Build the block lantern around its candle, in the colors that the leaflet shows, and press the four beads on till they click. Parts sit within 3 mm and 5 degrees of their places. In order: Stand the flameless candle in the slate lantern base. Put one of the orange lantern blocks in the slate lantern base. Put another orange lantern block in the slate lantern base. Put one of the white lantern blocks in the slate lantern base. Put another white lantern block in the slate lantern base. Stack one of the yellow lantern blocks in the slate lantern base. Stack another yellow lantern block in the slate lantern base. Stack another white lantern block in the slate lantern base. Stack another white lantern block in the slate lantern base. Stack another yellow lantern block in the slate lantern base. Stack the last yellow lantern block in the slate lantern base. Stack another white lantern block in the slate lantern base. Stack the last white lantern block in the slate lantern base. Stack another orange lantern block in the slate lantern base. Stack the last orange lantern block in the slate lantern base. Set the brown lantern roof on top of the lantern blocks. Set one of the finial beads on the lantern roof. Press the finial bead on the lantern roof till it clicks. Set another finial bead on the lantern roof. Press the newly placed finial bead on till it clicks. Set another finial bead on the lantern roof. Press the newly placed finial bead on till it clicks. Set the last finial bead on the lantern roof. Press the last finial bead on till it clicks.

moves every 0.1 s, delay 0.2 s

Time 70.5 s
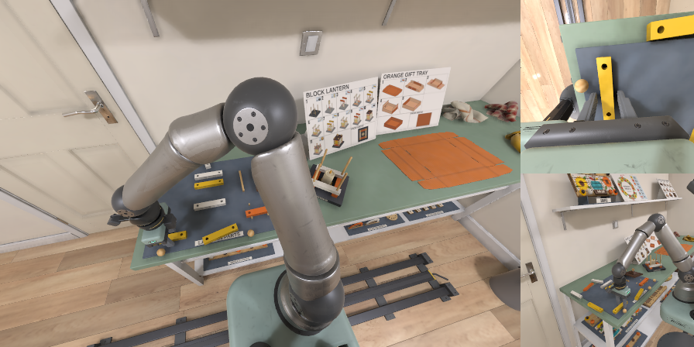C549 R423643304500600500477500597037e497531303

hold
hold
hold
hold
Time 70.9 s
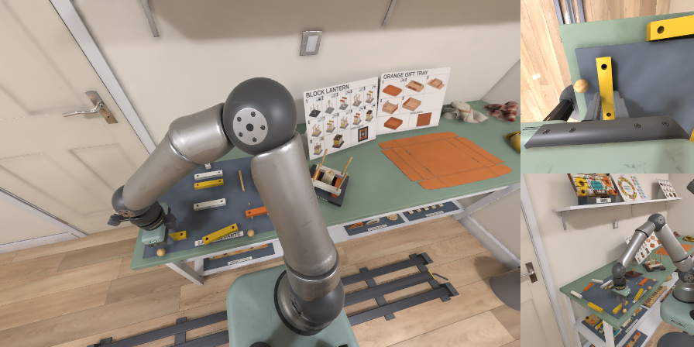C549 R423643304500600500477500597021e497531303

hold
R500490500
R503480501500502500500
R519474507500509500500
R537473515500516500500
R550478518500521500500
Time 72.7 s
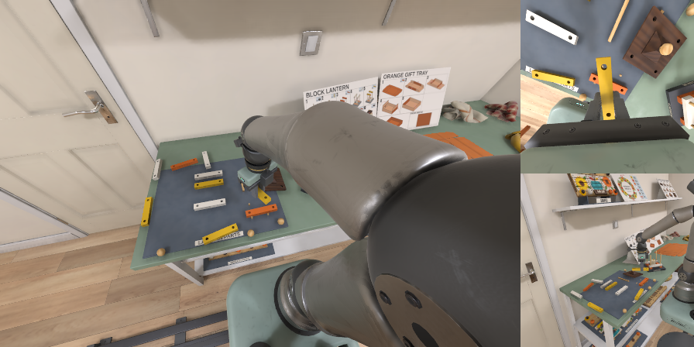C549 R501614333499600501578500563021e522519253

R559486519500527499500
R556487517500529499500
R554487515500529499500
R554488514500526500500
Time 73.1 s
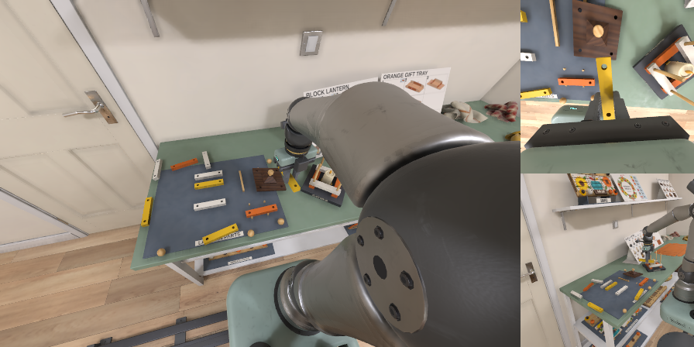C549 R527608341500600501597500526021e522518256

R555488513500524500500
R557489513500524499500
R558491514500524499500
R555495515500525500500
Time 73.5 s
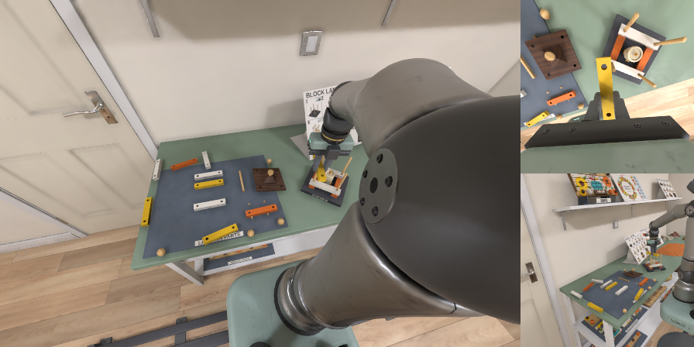C549 R552603347500600501599500487021e526518265

R548500514500525500500
R532508510500517499500
R516514505500507499500
R505510502
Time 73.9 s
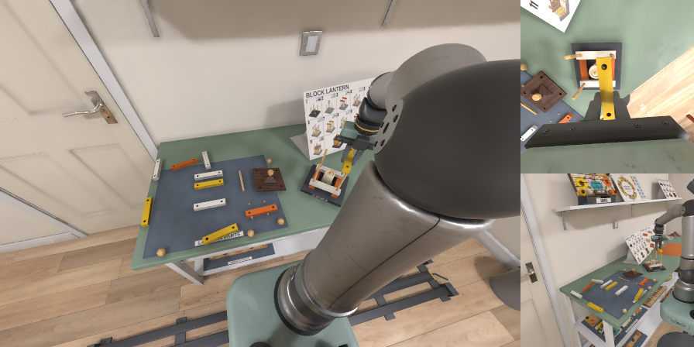C549 R572603353500600500589500455021e533518276

hold
R499500500500500500500
hold
hold
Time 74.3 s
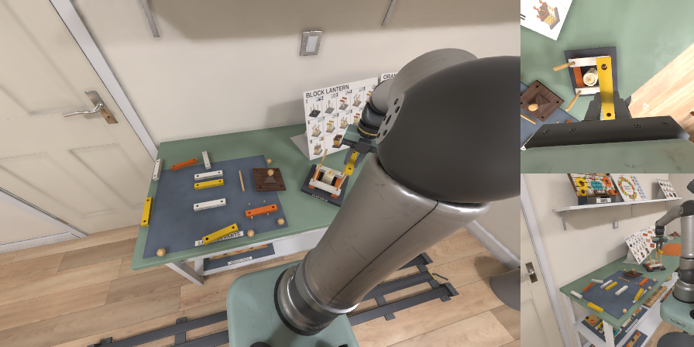C549 R574606354500600500588500453021e534519277

hold
R500504500
R500507500
R500508500
R500506500
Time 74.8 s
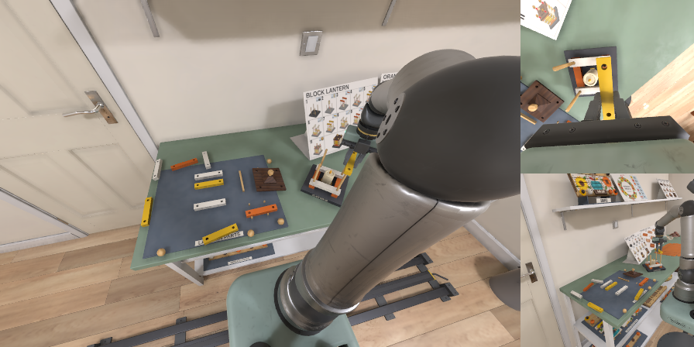C549 R574607354500600500588500453021e534519278

R500503500
hold
hold
R500508500
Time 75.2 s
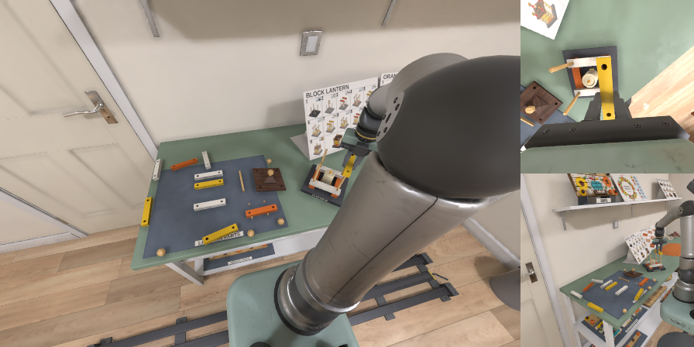C549 R574609354500600500588500453021e535519278

R500517500
R500527500
R500535500
R500538500
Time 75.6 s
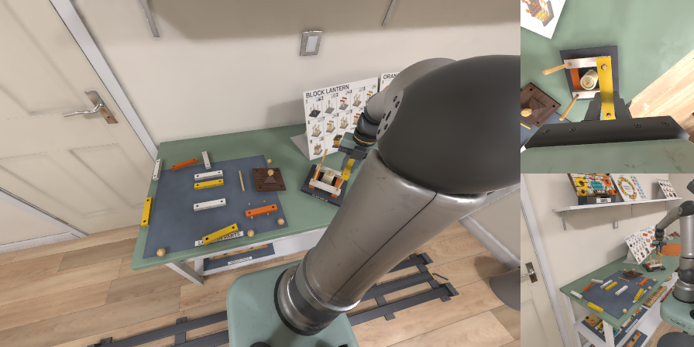C549 R574616354500600500588500453021e536519281

R500534500
R500523500
R500513499
R500505499
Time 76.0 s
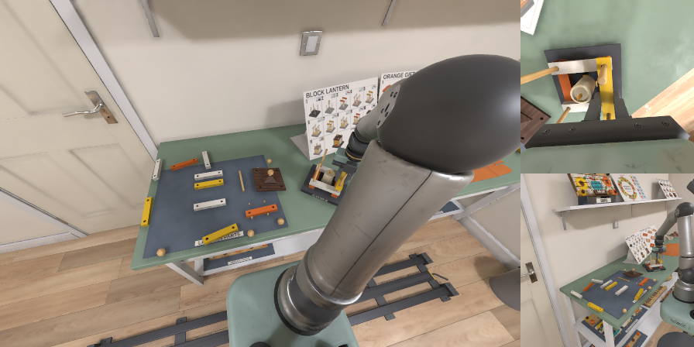C549 R573630354500600500588500453021e540521287

R500502500
hold
hold
R500500500500500500510
R500500500500500500505
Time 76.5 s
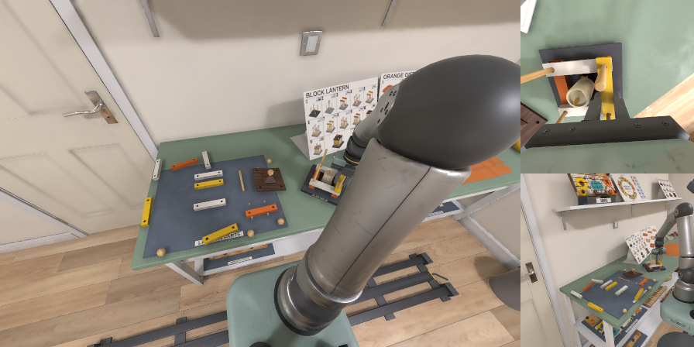C549 R574632354500600500588500453021e540521287

R500498500
R500492500
R500483500
R500470500
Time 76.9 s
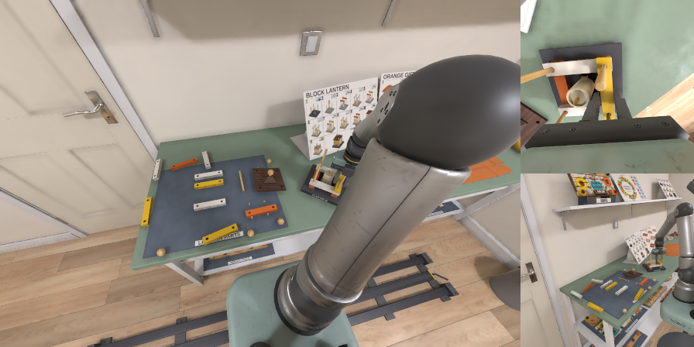C549 R573631353500600500588500453026e539521287

R500458500
R498449500
R492447501500501500511
R472463502500507500500
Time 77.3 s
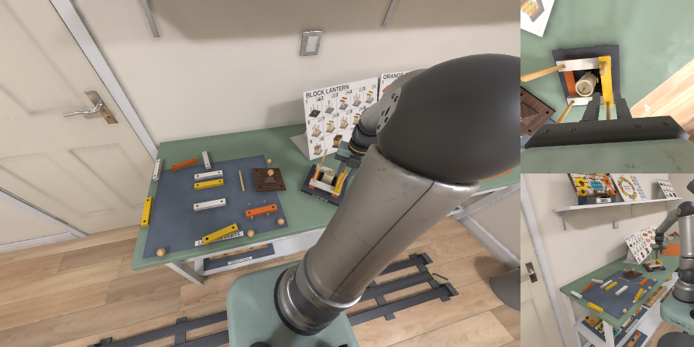C549 R573616353500600500588500453026e535519279

R451484503499512500500
R442499503499512500500
R441506503500511501500
R440511502500510501500
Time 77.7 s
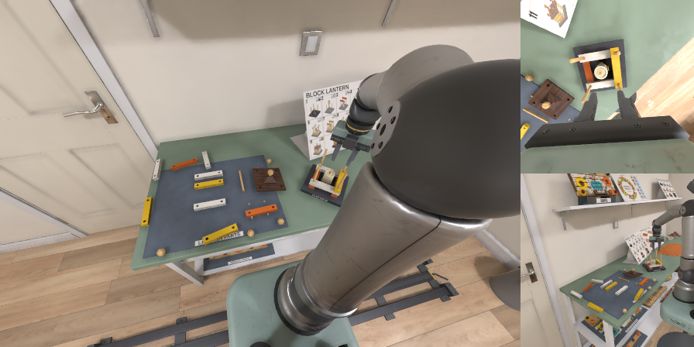C549 R558602354501600500582499443037e529518272

R440512502500509500500
R441512503500509500500
R441512503500510501500
R441513503500511501500
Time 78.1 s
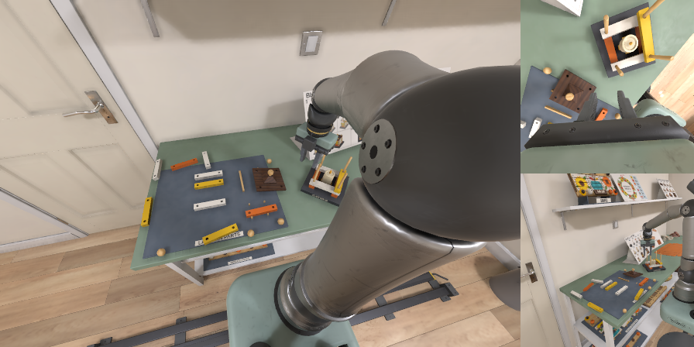C549 R531607355501600500572499431037e526518271

R441512503500511501500
R441512503500511501500
R442512503501511500500
R442513503501511500500e497505528
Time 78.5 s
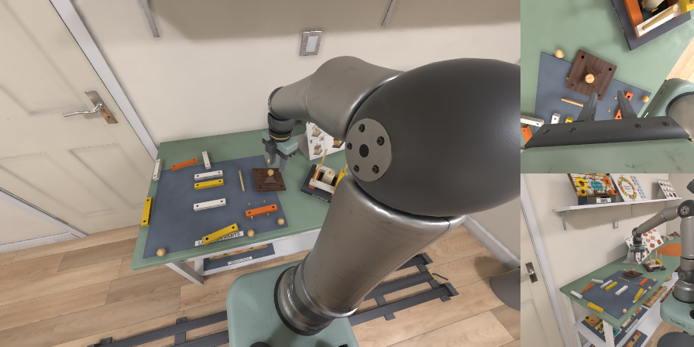C549 R505613357500600500560499420037e525519278

R441513503500511501500
R442512503500511501500
R440512502500511501500
R441512503500511501500
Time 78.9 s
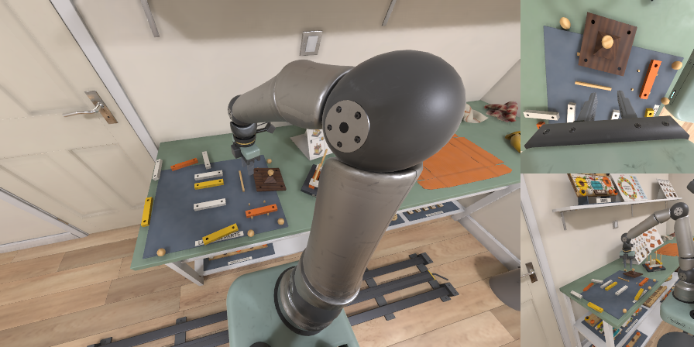C549 R479618358501600500545499411037e522522291

R442513504500511500500
R444516503501511500500
R451518502501510501500
R470519502500506501500
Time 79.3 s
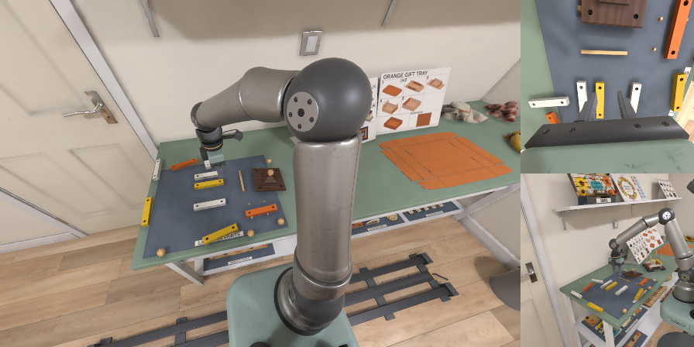C549 R452624359501600499530499405037e512529306

R488519501
R498512501
hold
hold
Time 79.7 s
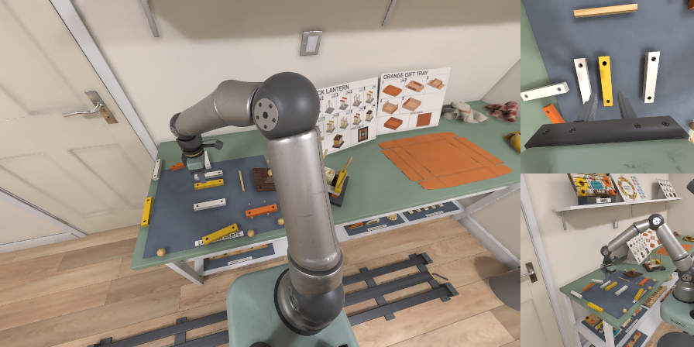C549 R441632359500600499523499403037e506533312

hold
hold
R500505500
R500511499e500504506
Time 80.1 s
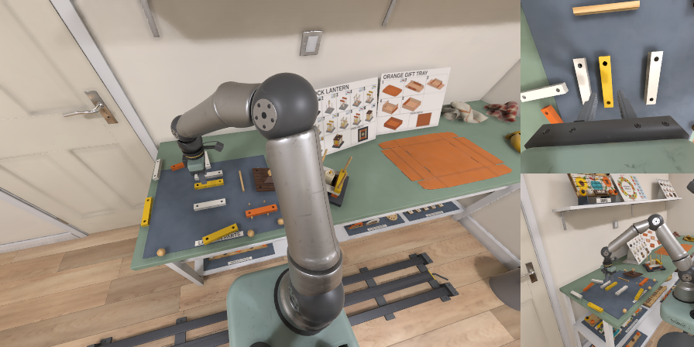C549 R441632360500600500523500403037e506533312

R500517499
R500520500
R500518500
R500513500
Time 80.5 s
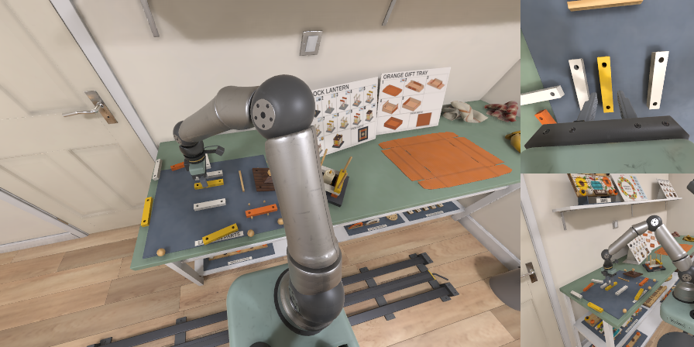C549 R441639359500600500523500403037e505535315

R500506500
hold
R500500500
R500500500501500500463
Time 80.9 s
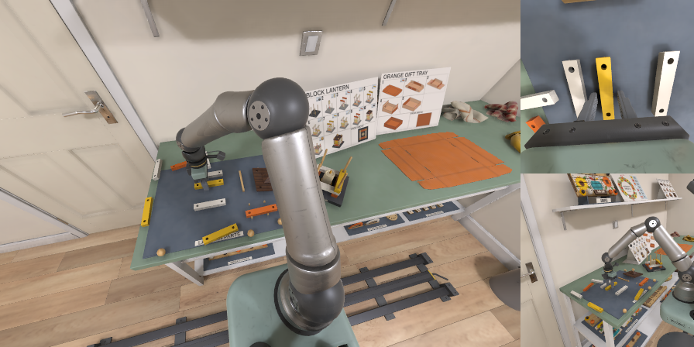C549 R441643359500600500523500403037e504536316

hold
R500500500500500500500
hold
hold
hold
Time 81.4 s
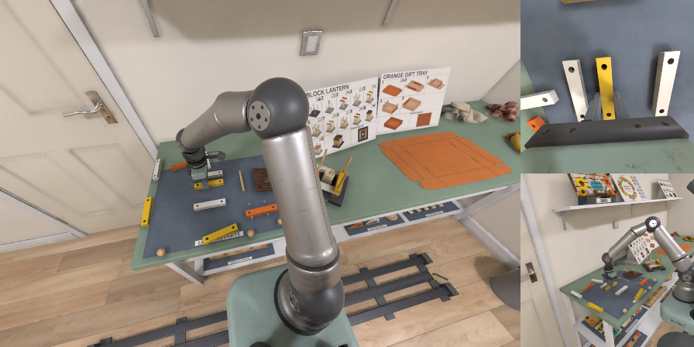C549 R441643359500600500523500403021e504536316

R500491500
R503481500
R517474501500496500500
R534472502500492500500
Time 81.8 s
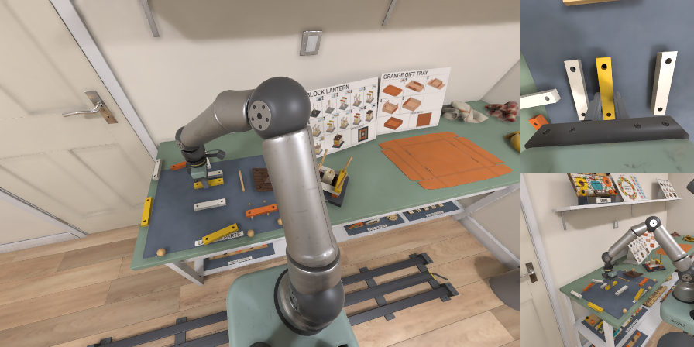C549 R442639359500600500523500403021e505534314

R548475502500490500500
R554481501499489499500
R557484502499488499500e528486476
R558484503500487500500
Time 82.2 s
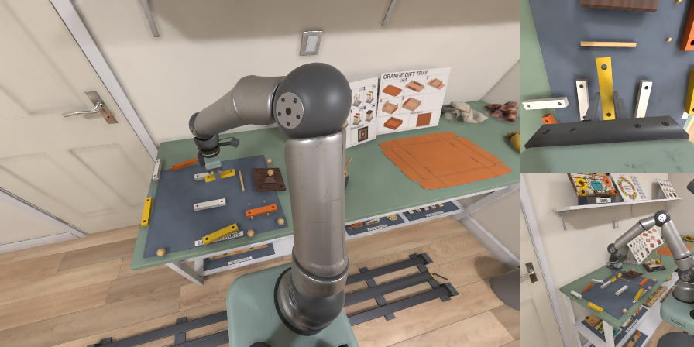C549 R461628360500600500537500407021e517526303

R557484503500488500500
R556484502499488499500
R557484502499488499500
R557484502500488500500
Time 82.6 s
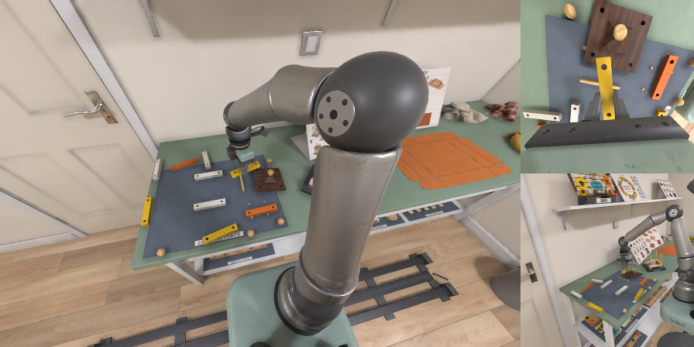C549 R487621361500600500554500416021e526521291

R556483503500487500500
R556484503500487499500
R557484502500488499500
R557484502500488499500
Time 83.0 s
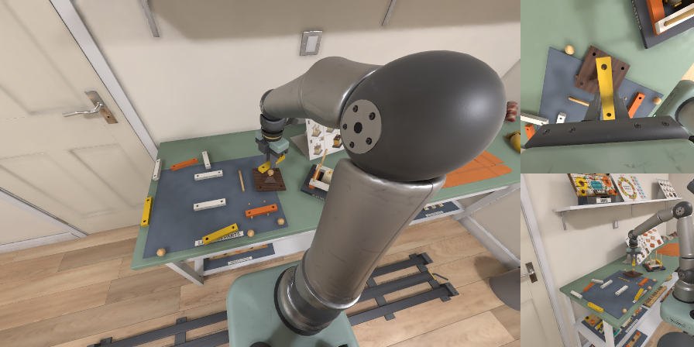C549 R512613363500600500569500428021e528519281

R557484503500487499500
R557484503500487500500
R555484502500488500500
R550487502500489499500
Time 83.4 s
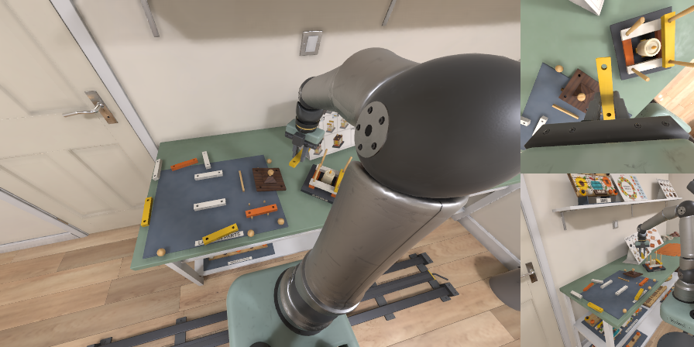C549 R538606364500600500582501442021e530519278

R534499502500493499500
R517509501500496499500
R506508500
R501503500500500500500
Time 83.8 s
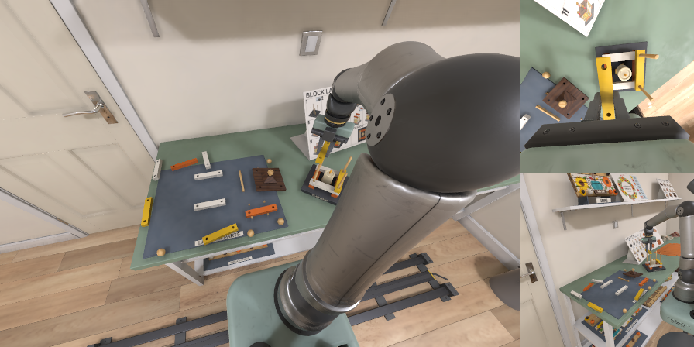C549 R553605364500600500588500453021e533519280

R500500500
hold
hold
hold
R499503500
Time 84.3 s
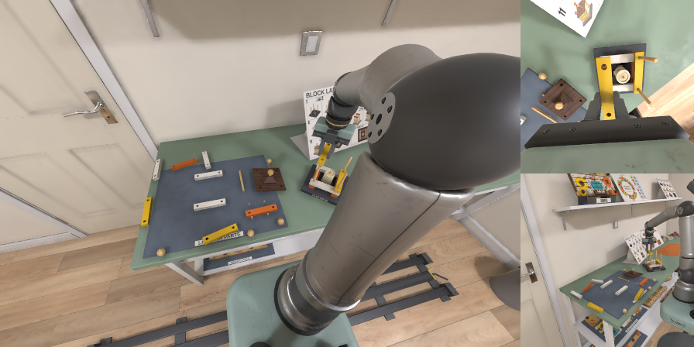C549 R554606364500600500588500453021e533519280

R499507500
R500508500
R500506500
R500503500
hold
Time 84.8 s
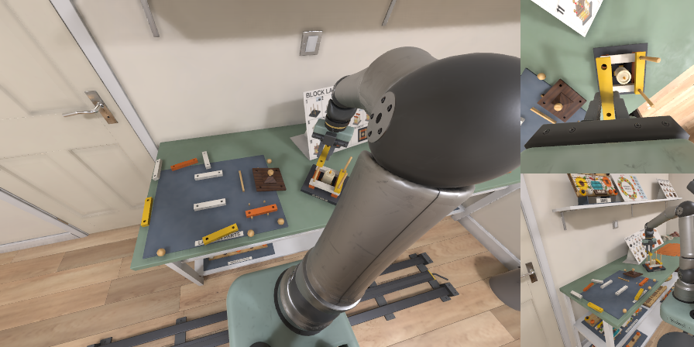C549 R554608364500600500588500453021e534519281

hold
R500508500
R500517500
R500528500
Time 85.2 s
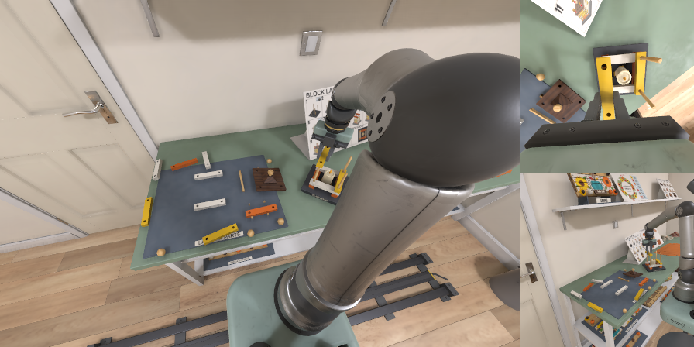C549 R554609364500600501588500453021e534519282

R500535500500500500500
R500537500
R500533500e512505514
R500523500
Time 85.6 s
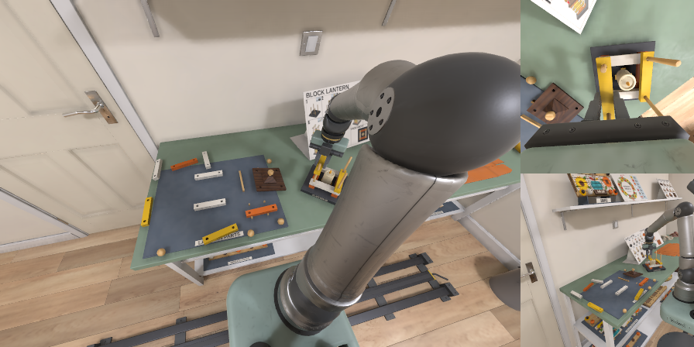C549 R554623364500600500588500453021e537521287

R500514500
hold
R500502500
R500500500
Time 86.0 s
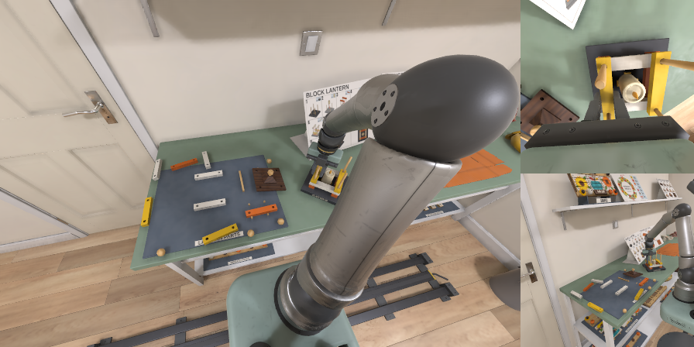C549 R554632364500600500588500453021e540522291

hold
R500500500500500500510
R500500500500500500505
hold
hold
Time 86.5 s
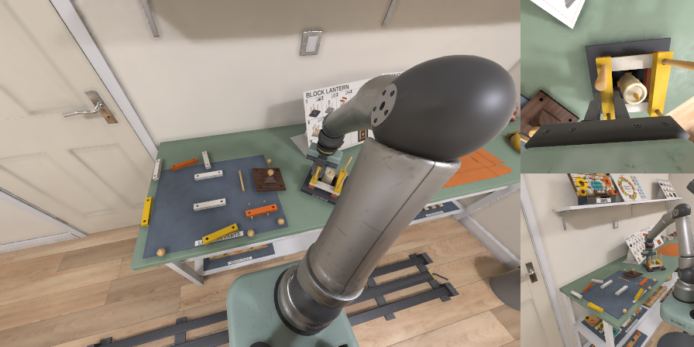C549 R554632364500600500588500453031e540522291

R500498500
R500491500
R500482500
R500467500
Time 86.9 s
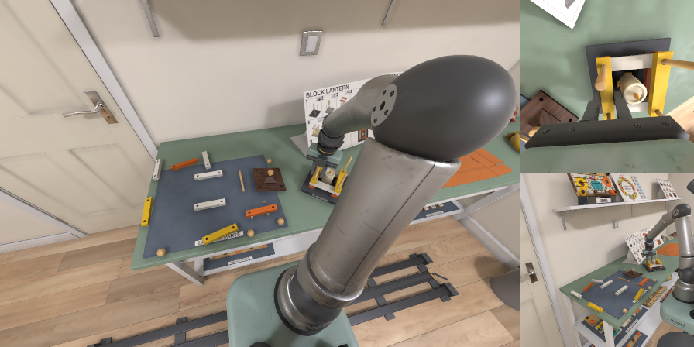C549 R554631364500600500588500453026e540522290

R499453500
R494447500500501500500
R485451501499503500511
R464475503499508500500
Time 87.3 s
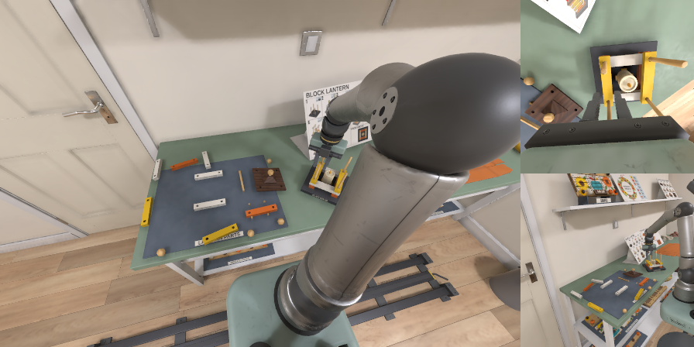C549 R553614364500600501588500452026e534519282

R445500504500512500500
R437512504500513500500
R437513504500513500500
R438513505500513501500
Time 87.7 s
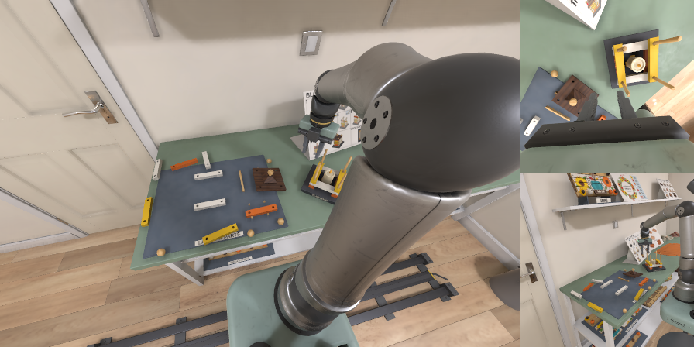C549 R535606365501600500581500441037e530519280

R438513504500513501500
R438513504500514500500
R437513504500514500500
R437513504500513501500
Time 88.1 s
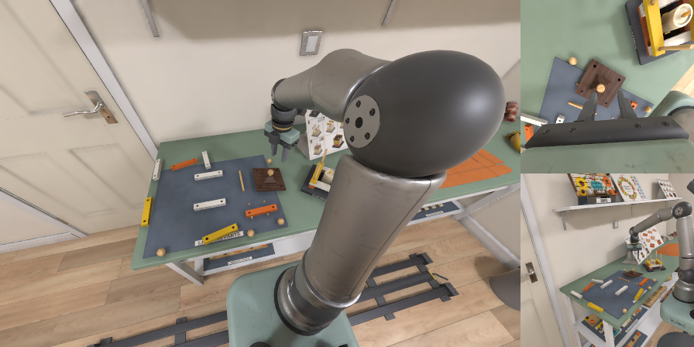C549 R507612367501600500567499426037e528520288

R438513504501513501500e491510531
R438513505501513500500
R438513505500513501500
R437513504500513501500
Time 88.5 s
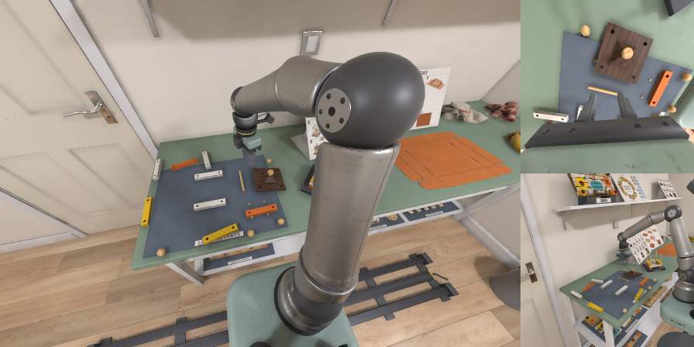C549 R479618369501600500550500414037e523525301

R439513504501514500500
R440515504501514500500
R446518503500512501500
R466520503500507501500
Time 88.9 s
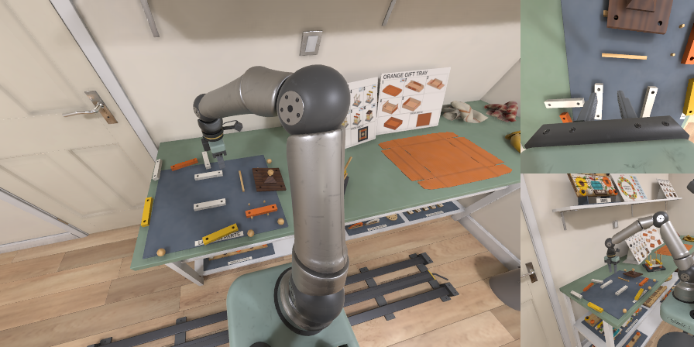C549 R451624371501600500531500405037e509533314

R486520502
R497512501
hold
hold
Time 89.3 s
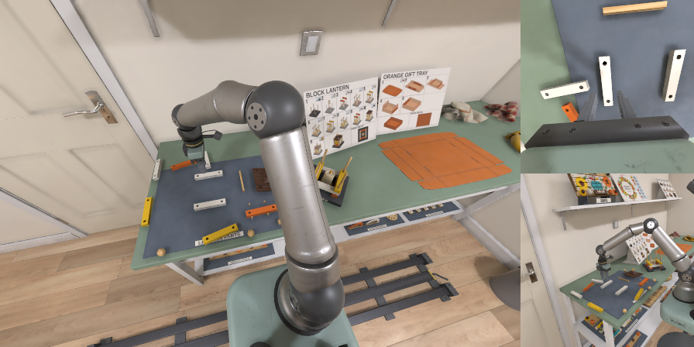C549 R438632372500600499523499403037e502539319

hold
hold
R500505500
R500511500
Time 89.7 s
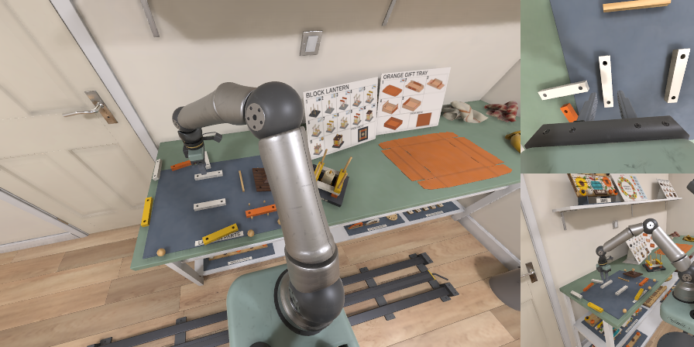C549 R438632372500600500523500403037e503538319

R500517500e499506507
R501520500e499507508
R501518500e498505506
R500513499e497504504
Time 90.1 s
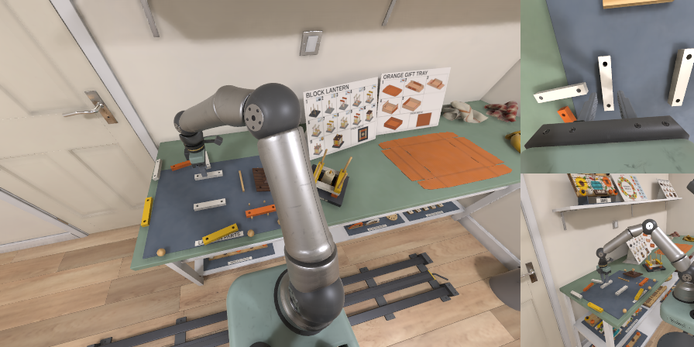C549 R438638372500600500523500403037e502541322

R500507499e499502502
hold
hold
R500500500500500500463
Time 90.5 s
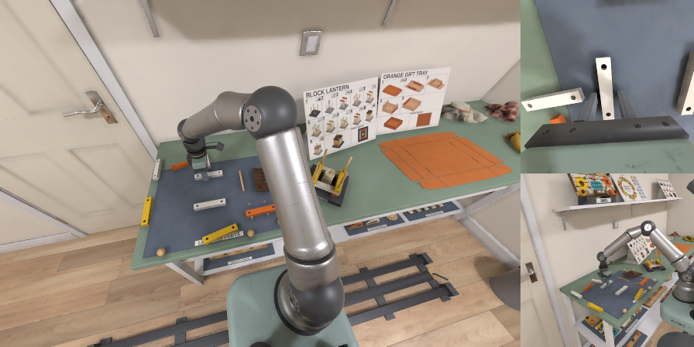C549 R438643372500600500523500403037e502542323

hold
hold
hold
hold
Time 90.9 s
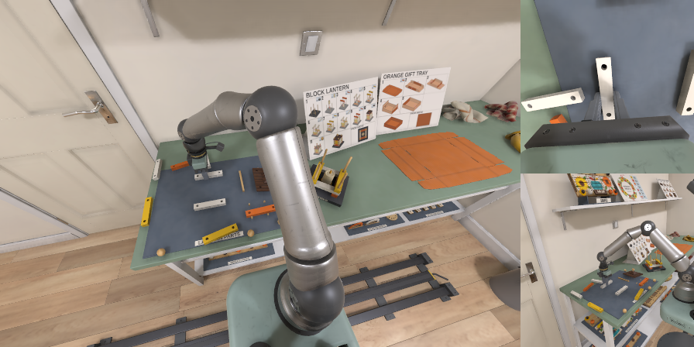C549 R438643372500600500523500403021e502542323

hold
R500491500
R503481500500501500500
R519474500500503500500
R536473501500506500500
R550476501500508500500
